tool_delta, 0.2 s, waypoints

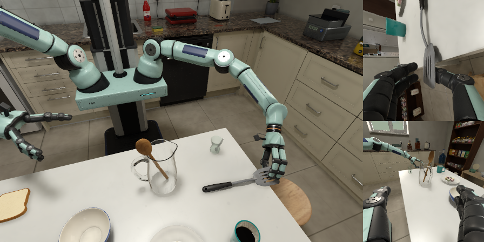R -453 489 480, 95 29 -7, -9 3 -100, 152, tips 0 -92 177, 15 90 178, -15 90 178. L 390 689 460, -18 55 -82, -9 82 57, 26, tips 0 25 177, 15 -23 178, -15 -24 178. Camera 720, 1 66 75, 100 -2 0

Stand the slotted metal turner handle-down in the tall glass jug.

R500500500 L501498497500500500496t500500499i500505500m500504500
